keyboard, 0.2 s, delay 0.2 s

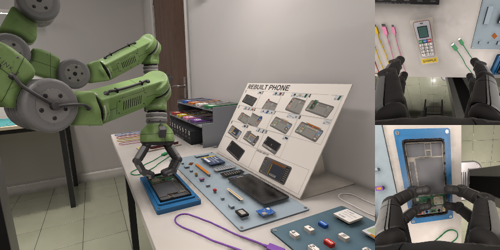R -96 269 633, -2 97 -26, -94 -10 -31, 23, tips 18 -19 130, 18 19 130, -18 20 130, -18 -20 130. L -145 130 997, 0 100 0, 36 0 -93, 126, tips 18 74 147, 18 -74 147, -18 -74 147, -18 74 147. Base. Camera 303, -1 19 98, 100 5 0

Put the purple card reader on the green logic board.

R> d10 r1 e8 x7 thumb 0 0 -1 index 0 0 -1 middle 0 0 -1 ring 0 0 -1
